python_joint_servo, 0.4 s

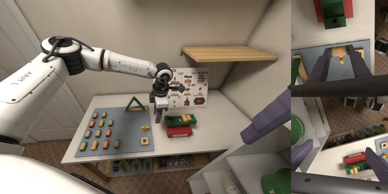R joints 136 51 -95 118 -50 102 -109, 310 -200 384, 0 0 -100, 0 100 0, 128. L joints 103 22 -110 91 -78 76 0, 476 85 143, -1 1 -100, -91 -42 1, 43. Torso joints 372. Base. Head 20 41. Camera 149 29 569, 71 26 -66, 35 -94 0
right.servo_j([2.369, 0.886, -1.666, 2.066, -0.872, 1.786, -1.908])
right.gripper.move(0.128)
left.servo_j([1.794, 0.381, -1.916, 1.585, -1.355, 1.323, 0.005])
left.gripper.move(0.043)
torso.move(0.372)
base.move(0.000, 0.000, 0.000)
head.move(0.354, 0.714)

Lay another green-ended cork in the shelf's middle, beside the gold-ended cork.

left.servo_j([1.735, 0.062, -1.855, 1.168, -1.309, 1.392, -0.077])
left.gripper.move(0.031)
